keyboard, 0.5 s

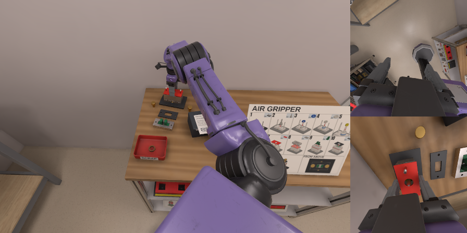R -9 583 690, 0 100 -1, -26 0 -97, 53. L -544 161 -180, 0 100 0, 64 0 77, 94. Base. Head -50 49. Camera 670, 0 76 65, 100 0 0

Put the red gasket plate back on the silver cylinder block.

R> f1 x10
